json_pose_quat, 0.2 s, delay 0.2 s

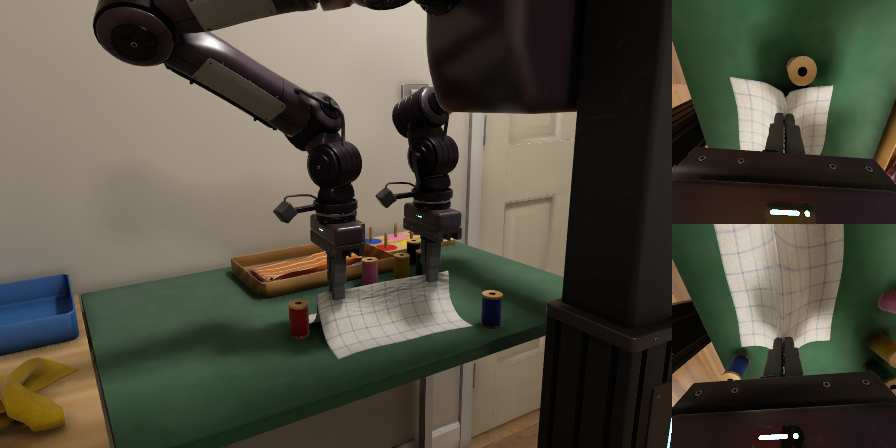R 247 28 853, -1 1 -100, 100 -4 -1, 2. L 256 207 852, 1 0 -100, 100 -4 1, 2. Base. Camera -472 554 1164, 88 -42 -24, -44 -90 -2
{"right": {"position": [0.247, 0.028, 0.853], "rotation": [0.005, -0.720, -0.694, 0.000], "gripper": 0.002}, "left": {"position": [0.256, 0.207, 0.852], "rotation": [0.003, 0.721, 0.692, 0.005], "gripper": 0.002}, "base": [0.000, 0.000, 0.000]}

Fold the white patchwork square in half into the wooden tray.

{"right": {"position": [0.254, 0.028, 0.910], "rotation": [0.005, -0.717, -0.697, 0.001], "gripper": 0.000}, "left": {"position": [0.263, 0.208, 0.910], "rotation": [0.001, 0.721, 0.693, 0.005], "gripper": 0.000}}
